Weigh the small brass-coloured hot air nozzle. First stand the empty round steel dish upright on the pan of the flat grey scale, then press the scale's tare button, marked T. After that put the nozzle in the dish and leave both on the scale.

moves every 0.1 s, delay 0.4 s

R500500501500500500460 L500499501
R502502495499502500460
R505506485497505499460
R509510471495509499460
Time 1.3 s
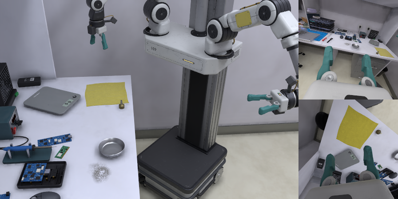C534 R446656594500600500577500436072e502558625 L590649468402507483484508598072e611589524

R512514460494513498478
R514517452493516498500
R515519449492516498500
R516519447491517498500
R517519447491517498500
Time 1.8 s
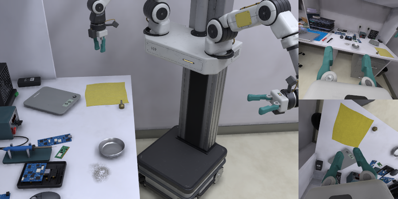C534 R449660584501600495569496428018e499559622 L590649468402507483484508598072e611589524

R516518448491517498500
R516518447491517498500
R516518447491517498500
R516518447491517498500
R516518448490516498500
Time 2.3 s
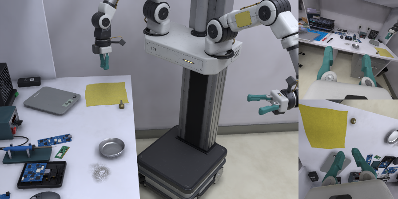C534 R457669561502599484549485414018e493562614 L590649468402507483484508598072e611589524

R516518448490517498500
R515518448491517498500
R515518447491517498500
R515519447491517498500
R515519448490517499500
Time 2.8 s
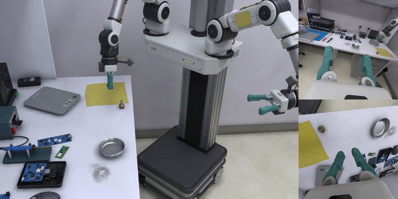C534 R465678535499595470522471407018e489570599 L590649468402507483484508598072e611589524

R512523453490517499500
R509530460491517499500
R504531472492515498500
R501528483493511499500
R498518493495507500500
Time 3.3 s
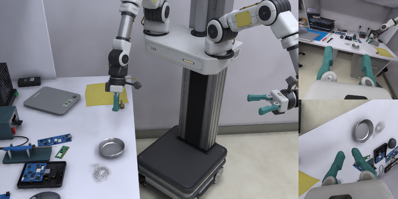C534 R473689507492590458492457410018e495585579 L590649468402507483484508598072e611589524

hold
R499501501499501500500
hold
hold
hold
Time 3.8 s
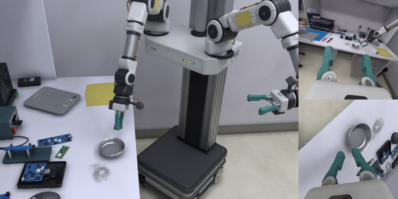C534 R474701498486587452476450417018e497596571 L590649468402507483484508598072e611589524

hold
R500498502
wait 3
R498505497
R497512493
R496518489
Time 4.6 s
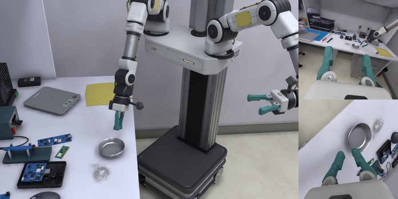C534 R474701498486587452476450417018e497595572 L590649468402507483484508598072e611589524

R496519488
R496517489
R497514491
R498508495
hold
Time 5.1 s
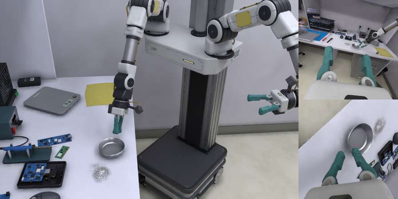C534 R473706495486587452476450417018e497603568 L590649468402507483484508598072e611589524

hold
R500499501500500500482
R500499501
hold
hold
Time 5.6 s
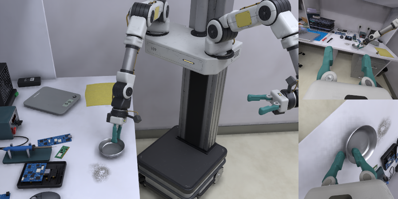C534 R472711492486587452476450417018e497608567 L590649468402507483484508598072e611589524

hold
hold
hold
hold
R498486503499501500500
R496473506499503500500
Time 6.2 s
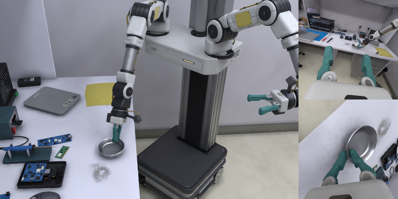C534 R472711492486587452476450417003e497608567 L590649468402507483484508598072e611589524

R489460513500505500500
R481457522500508500500
R470466533500510500500
R462480541500512500500
R457492547501513500500
R456497548501513500500
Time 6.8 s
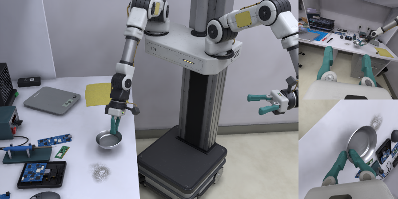C534 R469700495484586452472450418003e497601569 L590649468402507483484508598072e611589524

R456499549500513500500
R456499549500514500500
R457500548500513500500
R457500548500513500500
R457499548500513500500
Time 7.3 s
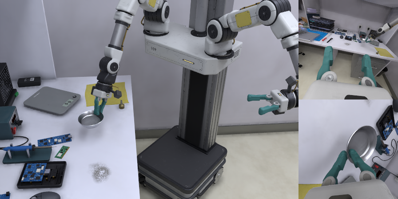C534 R450693514475587457457450425003e490588578 L590649468402507483484508598072e611589524

R457499548500513500500
R457500549500513500500
R457500548500513500500
R457500549500513501500
R457501548500513501500
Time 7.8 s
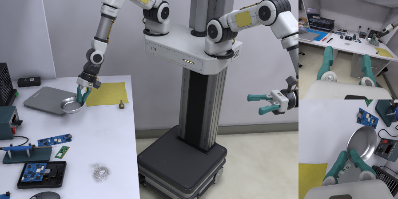C534 R427693539465587464440450438003e475584591 L590649468402507483484508598072e611589524

R459506546500513501500
R462511543500512500500
R470513535500511500500
R479511525500508500500
R489507513
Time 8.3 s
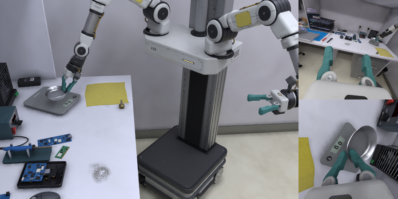C534 R408694559459586471429450451003e467585600 L590649468402507483484508598072e611589524

hold
R500499501
hold
hold
hold
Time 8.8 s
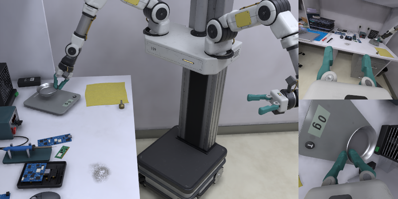C534 R396700572456587478423450461003e460591604 L590649468402507483484508598072e611589524

hold
hold
R501499500
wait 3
R500506501
R500513500
R500516500499500501500
R500513500
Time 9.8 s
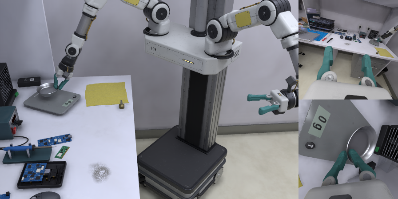C534 R396699571456587478423450460003e460591604 L590649468402507483484508598072e611589524

R500509501
R500505501
R500503501
hold
hold
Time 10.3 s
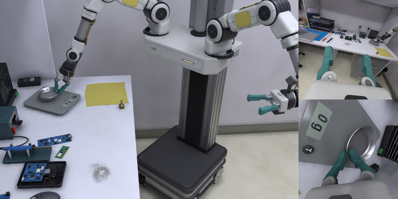C534 R396705571455586477423449461003e457595605 L590649468402507483484508598072e611589524

hold
R500499501500500499510
hold
hold
hold
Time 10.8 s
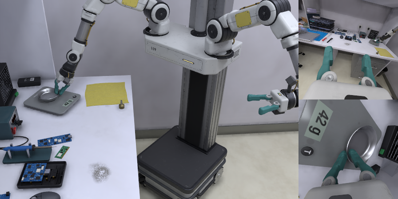C534 R396707571455586477423449461003e457596605 L590649468402507483484508598072e611589524

hold
hold
hold
hold
R504492503
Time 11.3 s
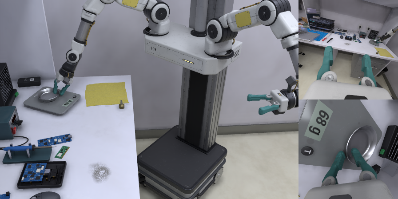C534 R396707571456587477423450461016e457596605 L590649468402507483484508598072e611589524

R509484505500500500484
R518478504498502500500
R526479502496504498500
R532488497494507497500
R533500493493508496500
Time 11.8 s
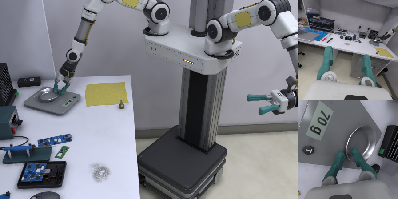C534 R397705571455587477423450461016e457595605 L590649468402507483484508598072e611589524

R528507491494508496500e502498499
R520506494495506496500e501501497
R511503496e500500498
R505501499499501499500
hold
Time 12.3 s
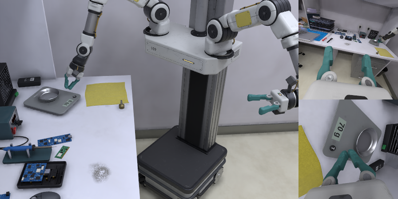C534 R410699570456586474418450472000e461586609 L590649468402507483484508598072e611589524

hold
hold
R499507501
R498515501
R498518502
R499514502
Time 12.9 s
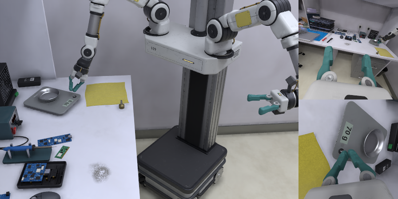C534 R414701569458587473416452477000e461586608 L590649468402507483484508598072e611589524

R500509501
R501506501
R501503501
hold
hold
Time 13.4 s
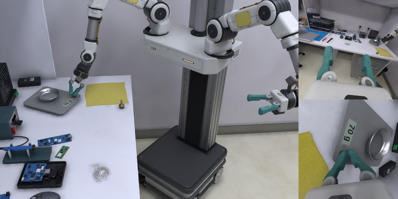C534 R413707569458587473416452477000e458591608 L590649468402507483484508598072e611589524

R500500501
hold
R500493501499501499500
R500481501498502498500
R508470500497504496540
R522464498495507493540
R538470495493510490540
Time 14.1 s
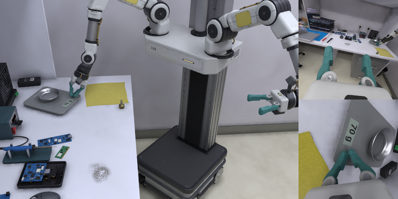C534 R414708569458587473416451477000e457593608 L590649468402507483484508598072e611589524

R551484493492512487540
R559498492492512486540
R562503492491512486532
R563504491491513486500
R563503491491513486500
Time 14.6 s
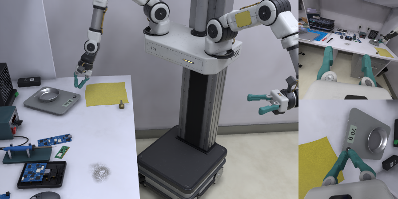C534 R424695567464589471409460490003e465581610 L590649468402507483484508598072e611589524

R562503491491513486500
R561503492491512486500
R553502493492511488500
R541501495494508490500
R527500497496505493500
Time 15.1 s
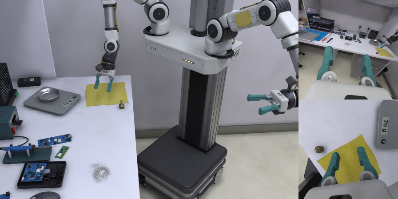C534 R454696564478591465403482515043e465578615 L590649468402507483484508598072e611589524

R513500499
hold
R500500501499500500500
hold
hold
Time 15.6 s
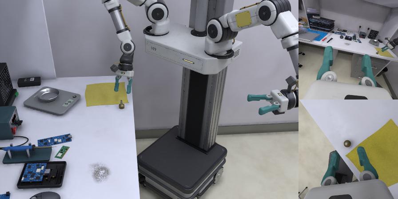C534 R475697561487590458405500530043e459585619 L590649468402507483484508598072e611589524

R498509497
R497518492
R496526489
R496527489
R496526490
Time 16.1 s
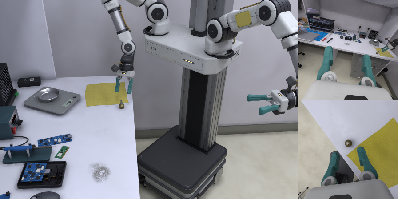C534 R475698561487590458405500530043e458585619 L590649468402507483484508598072e611589524

R497521492500500501500
R498513496
hold
R500500501500500500500
R500499501500500500460
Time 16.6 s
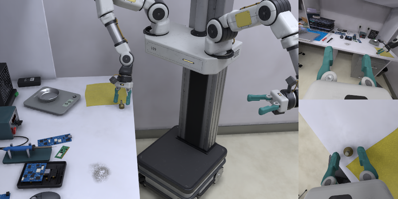C534 R473711554487590458405500530043e452601612 L590649468402507483484508598072e611589524

R500499501500500500460
R500499501500500500460
hold
R500499501500500500471
hold
hold
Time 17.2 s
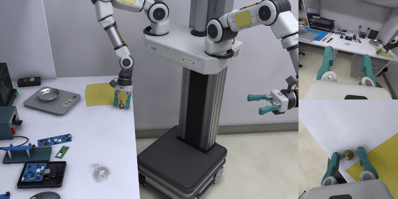C534 R472712554486590458405500530043e452602611 L590649468402507483484508598072e611589524

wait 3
R498489501500501500500
R495477502500502500500
R487464503500504500500e519459508
R478459504500507500500e525453511
R464466506500510500500e524461512
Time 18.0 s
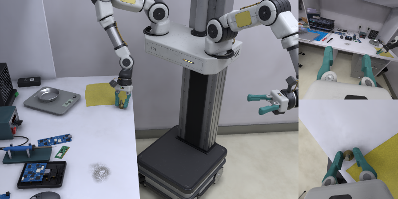C534 R472712554486590458405500530023e452600611 L590649468402507483484508598072e611589524

R453478508499513500500e517474510
R445489509499515499500e509487506
R442496510500515500500
R442499510500515500500
R443499510500515501500
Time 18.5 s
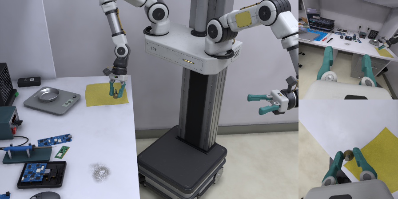C534 R464697555483590460408499538023e460585616 L590649468402507483484508598072e611589524

R443499510500515500500
R443500511500515500500
R443500510500515500500
R443499510500515501500
R441496508500515502500
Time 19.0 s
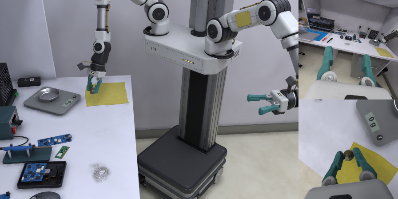C534 R437695559474590465420501560023e462582616 L590649468402507483484508598072e611589524

R443498509501515502500
R445502509501514501500
R449506509501513501500
R460507508500510501500
R472506506500507501500
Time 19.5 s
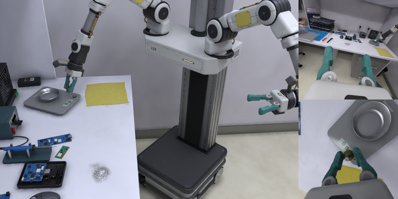C534 R406695563466590473439502579023e470589592 L590649468402507483484508598072e611589524

R485504505500504501500
hold
hold
hold
R500500501
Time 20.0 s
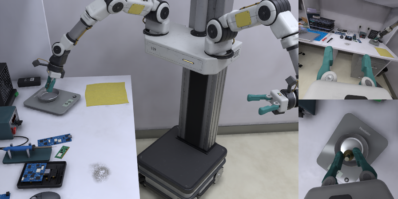C534 R386698566462590479454501589023e466602587 L590649468402507483484508598072e611589524

R500504501
R501510501
R501515501
R501515501
R501513501
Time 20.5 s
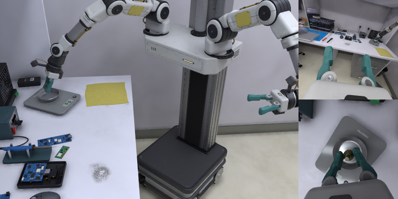C534 R385698566461590480454500589023e466602587 L590649468402507483484508598072e611589524

R501508501
R501505502
hold
hold
hold
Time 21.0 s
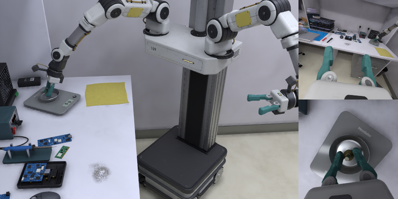C534 R386705566461590480454500589023e464606587 L590649468402507483484508598072e611589524

R500499500500500500511
hold
hold
hold
hold
hold
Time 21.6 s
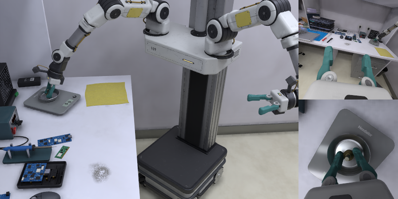C534 R386706566461590480455500589024e464607587 L590649468402507483484508598072e611589524

R502490503
R505479504
R509465506
R512458507500500500538
R516453509
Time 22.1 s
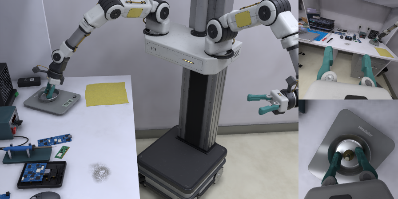C534 R386706566461590480455500589034e464607587 L590649468402507483484508598072e611589524

R519453510
R520454511
R519457510
R516466509
R511476506
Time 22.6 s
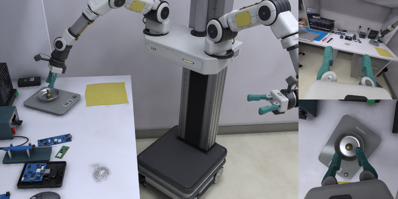C534 R391688569461590480454500589034e473589589 L590649468402507483484508598072e611589524

R506487504
hold
hold
hold
hold
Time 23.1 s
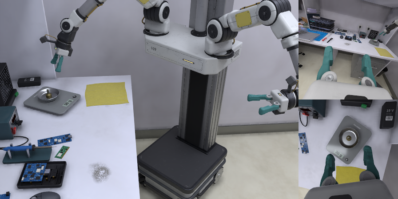C534 R399671573461590480454500589072e482578592 L590649468402507483484508598072e611589524

hold
R500499502
hold
hold
hold
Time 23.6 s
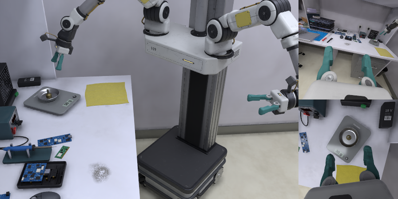C534 R399671573461590480454500589072e482578592 L590649468402507483484508598072e611589524

hold
hold
hold
hold
hold
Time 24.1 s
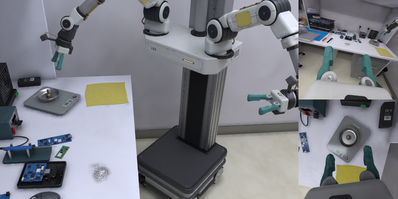C534 R399670573461590480454500589072e482578592 L590649468402507483484508598072e611589524

done
